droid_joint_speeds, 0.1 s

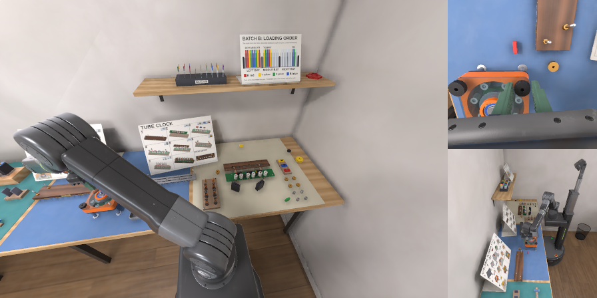R joints -61 59 53 0 68 -33, 433 552 111, 0 0 -100, 100 7 0, 29. Torso joints 495. Base. Head -9 41. Camera -86 -9 723, 74 -11 -66, -15 -99 0

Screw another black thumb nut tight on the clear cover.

[0.00, 0.00, 0.00, 0.00, 0.00, 0.00, 0.79, 0.000, 0.000, 0.000, 0.00, 0.00, 0.00]
